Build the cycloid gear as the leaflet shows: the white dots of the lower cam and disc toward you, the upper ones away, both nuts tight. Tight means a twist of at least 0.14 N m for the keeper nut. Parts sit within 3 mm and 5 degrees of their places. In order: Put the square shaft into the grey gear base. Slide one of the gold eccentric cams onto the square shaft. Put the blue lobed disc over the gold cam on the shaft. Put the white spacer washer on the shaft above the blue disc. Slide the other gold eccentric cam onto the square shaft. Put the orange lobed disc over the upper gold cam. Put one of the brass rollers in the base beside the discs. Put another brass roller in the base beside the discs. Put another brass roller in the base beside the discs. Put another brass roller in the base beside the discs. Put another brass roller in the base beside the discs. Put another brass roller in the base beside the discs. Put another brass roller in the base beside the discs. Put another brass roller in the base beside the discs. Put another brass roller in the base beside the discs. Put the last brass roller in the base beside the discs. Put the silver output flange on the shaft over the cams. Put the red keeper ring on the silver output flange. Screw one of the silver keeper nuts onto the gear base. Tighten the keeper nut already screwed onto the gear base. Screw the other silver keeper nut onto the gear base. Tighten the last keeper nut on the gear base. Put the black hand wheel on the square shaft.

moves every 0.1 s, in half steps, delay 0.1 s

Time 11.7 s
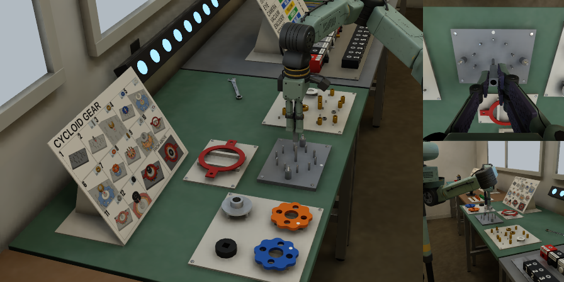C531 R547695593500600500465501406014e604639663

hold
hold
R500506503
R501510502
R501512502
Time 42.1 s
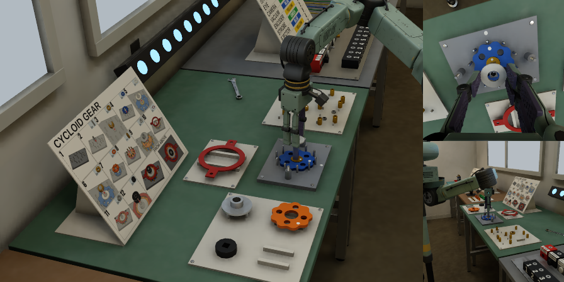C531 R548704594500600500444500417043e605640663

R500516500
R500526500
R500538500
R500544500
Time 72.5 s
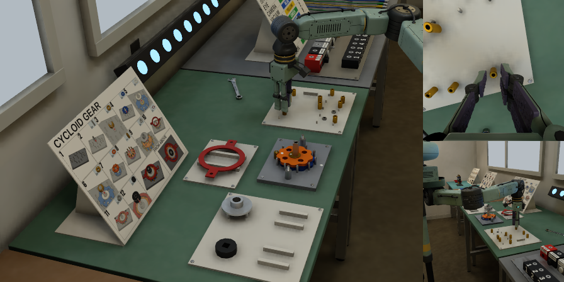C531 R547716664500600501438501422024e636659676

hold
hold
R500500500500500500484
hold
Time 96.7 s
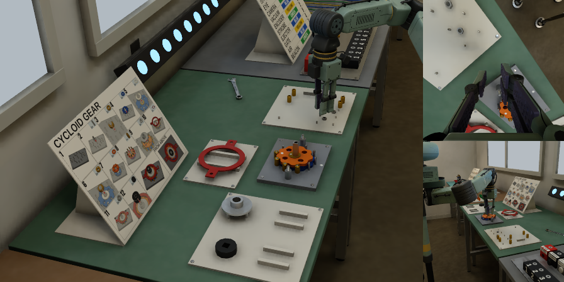C531 R572699630500600499549500413025e646651675

R548500599e596490483
R549500603e594482478
R549500603e580502479
R548500599e565512481
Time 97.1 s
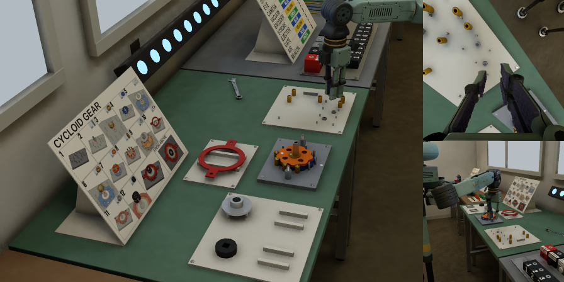C531 R583699652500600500549500413025e668652672

R543506590e559488476
R534518571e541486481
R523536549e528506489
R511554525
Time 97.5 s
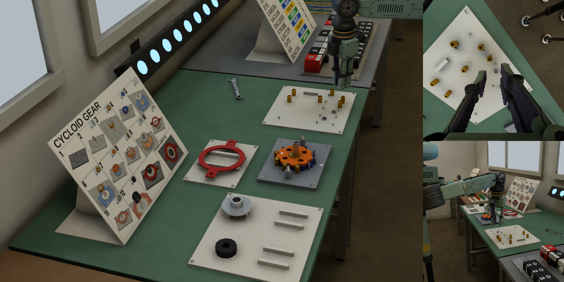C531 R592702669500600499549500413025e680652668

R504556507
R501540502
R500524500
hold
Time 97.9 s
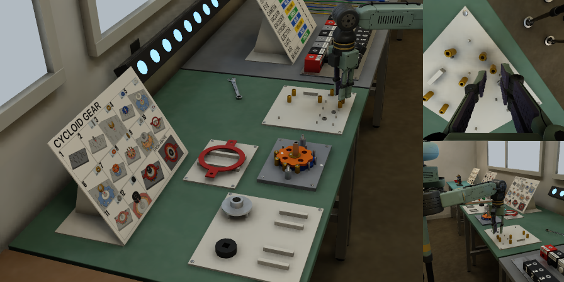C531 R593712671500600500549500413025e683658668

hold
hold
R500512500
R501522502
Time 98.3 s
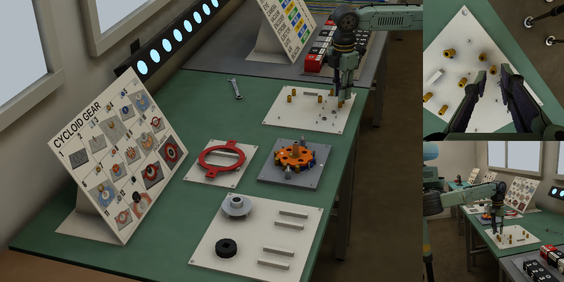C531 R593713671500600500549500413025e683658668

R500522503
R500516500
R500508500
R500502500
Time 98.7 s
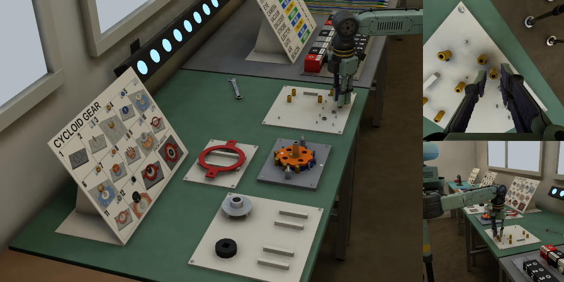C531 R593717671500600500549500413025e683661668

hold
R500500500500500500484
hold
hold
hold
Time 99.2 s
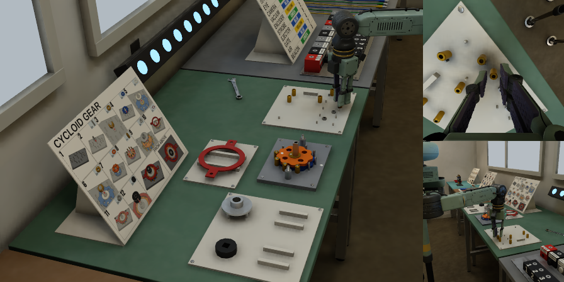C531 R593717671500600500549500413019e683661668

hold
hold
R500500500500500500496
hold
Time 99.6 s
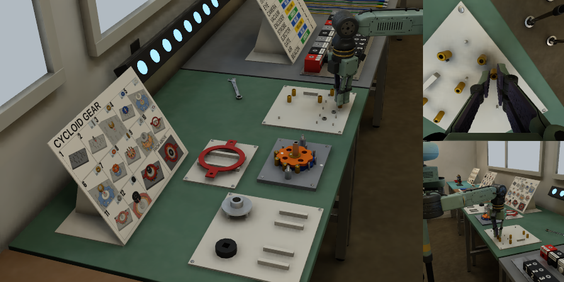C531 R593717672500600500549500413012e683661668

hold
hold
hold
R500488500e499484498
R500472500
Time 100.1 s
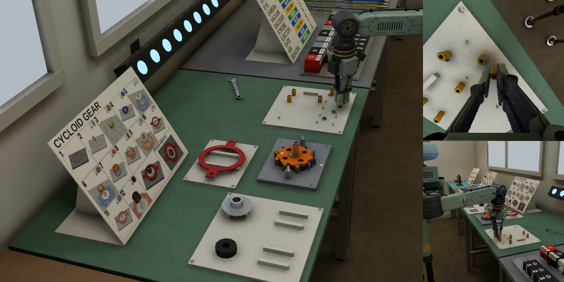C531 R593717671500600500549500413011e683661668

R500452500
R500436500
R498424494
R493424482e487456498
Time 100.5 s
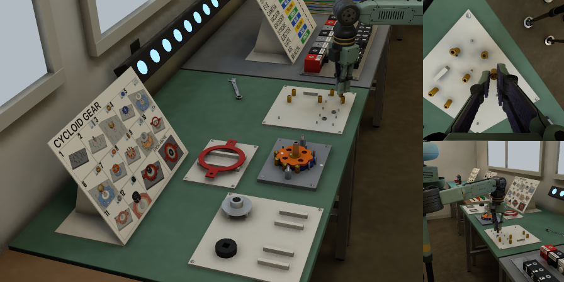C531 R593705671500600500549500413011e682656668

R482448457e477460501
R470472431e467470507
R462490409e455476512
R460498400e445476513
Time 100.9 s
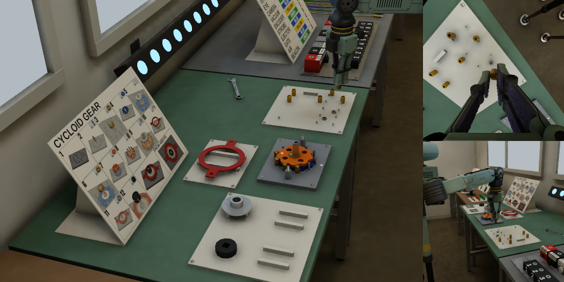C531 R588695660500600501549500413011e678648668

R457500395e432476513
R455500391e424472513
R456502393e414470508
R457502395e410470503
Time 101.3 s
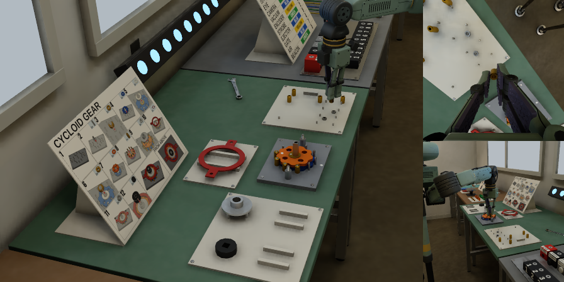C531 R578695637500600501549501413011e663641671

R457502395e399484502
R455500391e382506504
R456500390
R457500395e381500484
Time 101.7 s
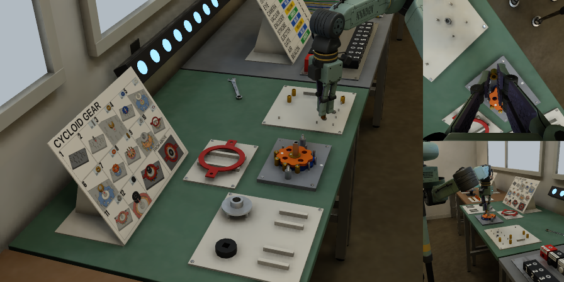C531 R568695614500600501549500413011e640637672

R456500393e373508474
R456502396e380498461
R462508406e395500458
R470518428e415526468
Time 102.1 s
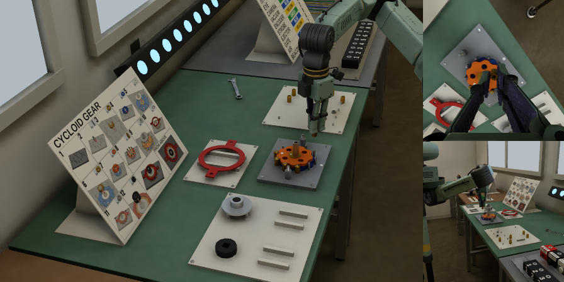C531 R559696591501600501549500413011e613637666

R481538456e442540484
R490554479e471534496
R498550494
R500534500
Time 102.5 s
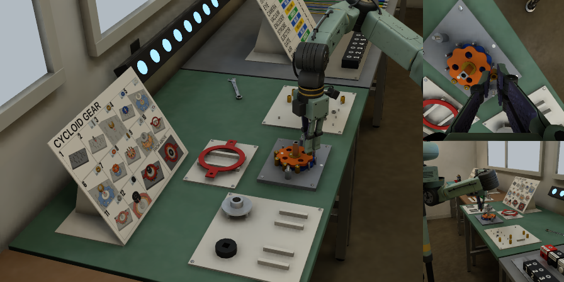C531 R555705582501600500549500413011e599643661

R501516502500498500500
hold
R500500500
hold
R500502500
R501506502
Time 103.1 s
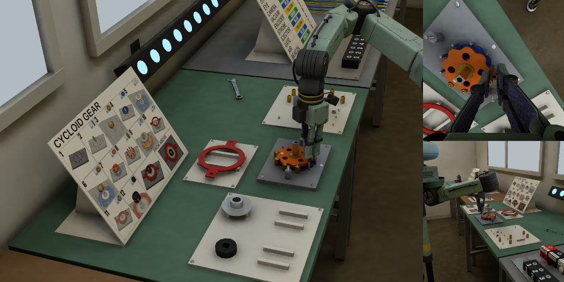C531 R555708582500600500550500413011e598645661

R501510502
R498512501
R498512501
R500516500
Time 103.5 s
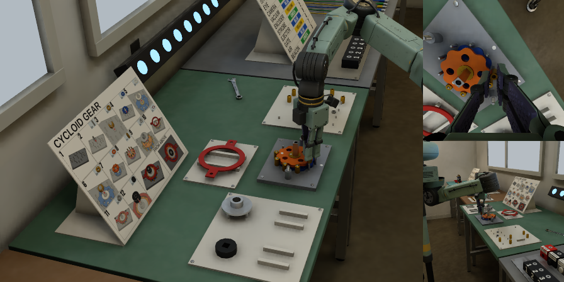C531 R555710582500600500550500413011e598646662

R500520500
R500518500
R500514500
hold
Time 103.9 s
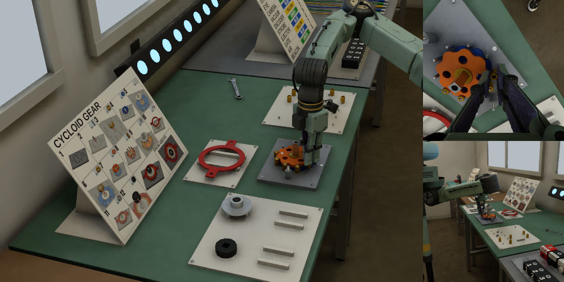C531 R555714583500600500550500413011e598648662

R500502500
hold
hold
R500500500500500500514
R500500500500500500507
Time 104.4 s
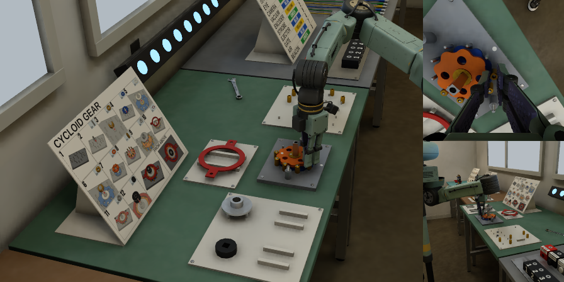C531 R555715583500600500550500413011e598649662

hold
hold
R500494500
R500482500
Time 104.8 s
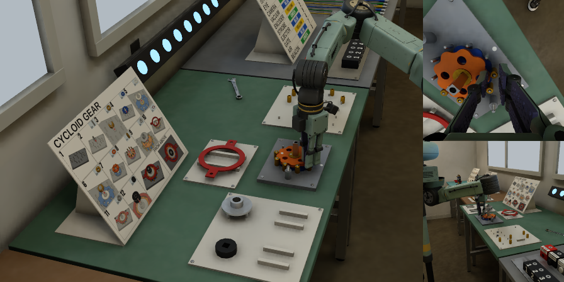C531 R555714583500600500550500413019e598649662

R501462502e509476498
R501440504e513466497
R504436517500500500506
R510450542
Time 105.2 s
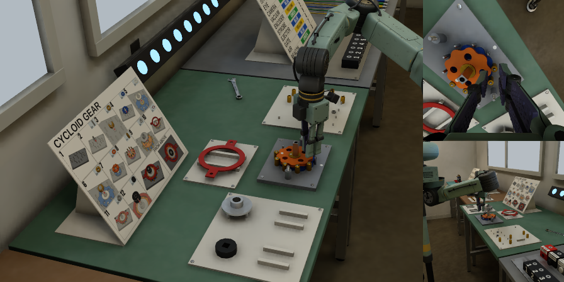C531 R555704583500600500550500413019e600644662

R514474569500498500500
R520490594500496500500e586516542
R523498604502496499500e596520542
R524500608502496499500e599524536
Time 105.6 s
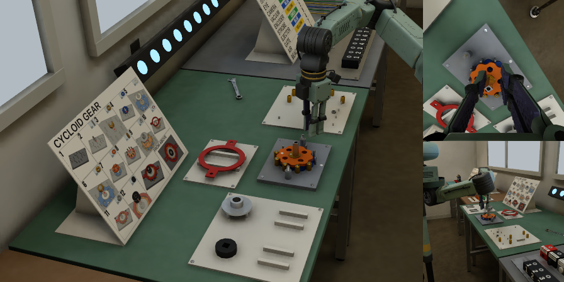C531 R559699600500600500551500414025e614645669

R524502611502496499500e597532530
R523500610500496500500e595528522
R524500611500496500500e591526514
R525500610502494499500e582518506
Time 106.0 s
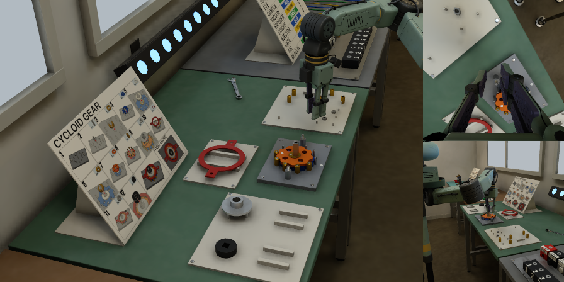C531 R565699624500600499554500416025e636651675

R524500611e584486497
R524500611503496500500e579486493
R524498608503496500500e561504495
R524500611502496499500e551512495
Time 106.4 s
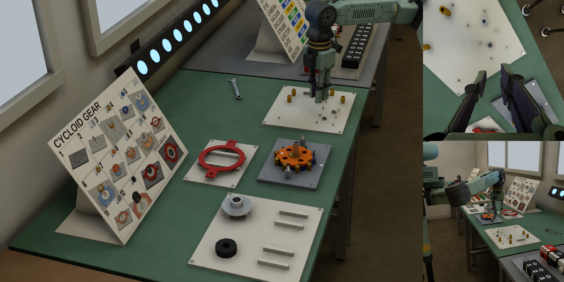C531 R570699648500600500557500418025e654652675

R524500611502496499500e543512495
R523500610502496499500e534506494
R521508598503496500500e531482490
R517520578503496500500e522482492
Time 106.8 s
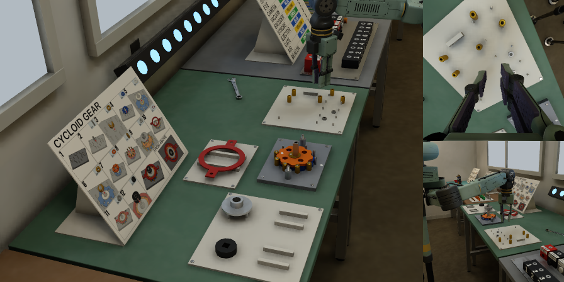C531 R576699672500600499559499420025e664654674

R510536555e516502497
R505554527
R502556509
R498544501
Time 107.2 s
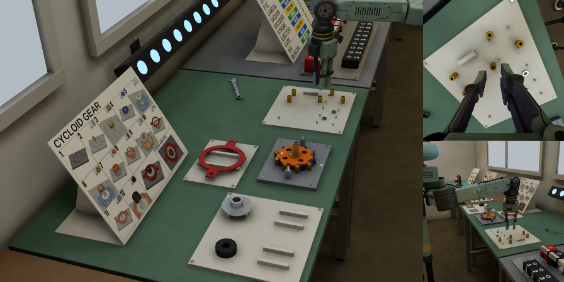C531 R578708682500600500561500420025e667655673

R499526498
hold
hold
hold
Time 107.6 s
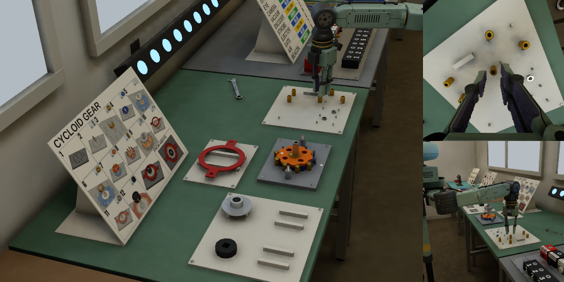C531 R578713682500600501561500420025e668659673

R500510500
R500520500
R500520500
R500514500
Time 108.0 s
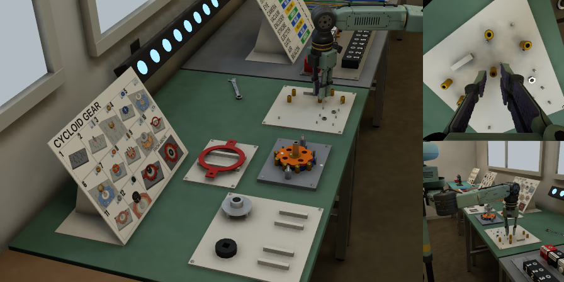C531 R578716682500600500561500420025e668660674

R500508500
hold
hold
R500500500500500500484
hold
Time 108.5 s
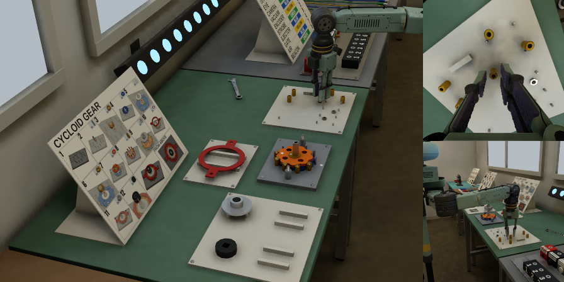C531 R578717682500600501561500420025e668661674

hold
hold
hold
hold
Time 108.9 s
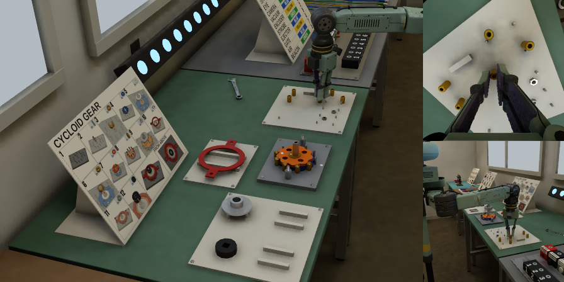C531 R578717682500600501561500420012e668661674

R500498500500500500496
hold
R500500500
hold
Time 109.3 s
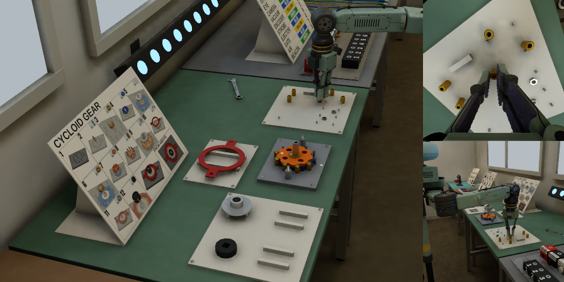C531 R578717682500600501561500420011e668661674

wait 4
R500486500e502488499
R500470500e499482498
R500448500e497470497
R498434494e495466497
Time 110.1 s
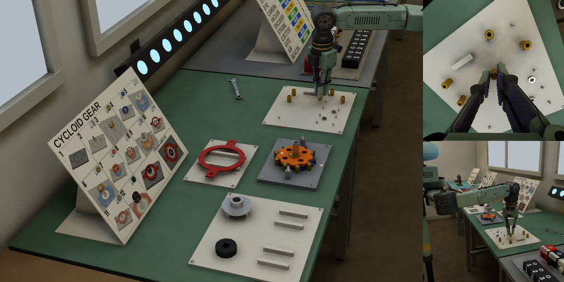C531 R578714682500600501561500420011e668659673

R495440475e495468497
R491456450e490474498
R485476421e484480500
R482494402e479486503
